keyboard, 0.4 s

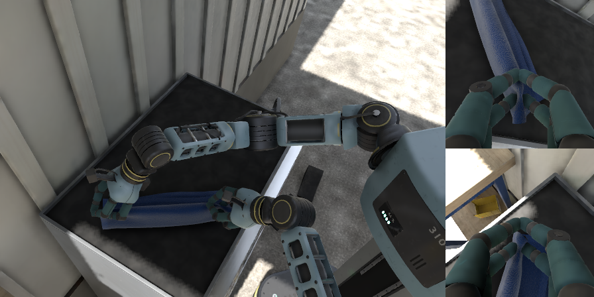R -204 710 360, -53 81 -25, -38 4 93, 0, tips 19 -4 131, 19 5 133, -19 8 128, -19 -9 130. L 61 709 387, -60 68 41, 27 -31 91, 0, tips 19 4 131, 19 -5 133, -19 -9 130, -19 9 130. Camera 793, 8 78 62, 99 -10 0

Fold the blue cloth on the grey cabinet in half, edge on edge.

R> d2 f28 s29 i2 e1 L> d3 f29 s27 k4 q2 l2
